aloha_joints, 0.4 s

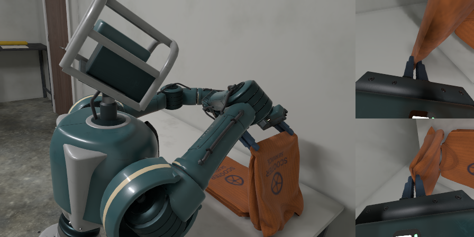R joints 124 -11 -119 77 -88 97 -125, 518 -8 1085, 51 -57 -65, -14 68 -72, 7. L joints 97 15 -94 51 93 -39 63, 748 39 1084, 68 -45 -58, -14 70 -70, 8. Torso joints 374. Base. Camera -126 -576 1491, 47 80 -37, 87 -48 8
[1.699, 0.265, -1.634, 0.889, 1.630, -0.678, 1.101, 0.07, 2.172, -0.187, -2.068, 1.345, -1.540, 1.691, -2.187, 0.06, 0.374, 0.000, 0.000, 0.000]

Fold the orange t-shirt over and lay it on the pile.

[1.692, 0.333, -1.636, 0.955, 1.612, -0.689, 1.093, 0.04, 2.145, -0.242, -2.046, 1.283, -1.525, 1.693, -2.171, 0.05, 0.374, 0.000, 0.000, 0.000]
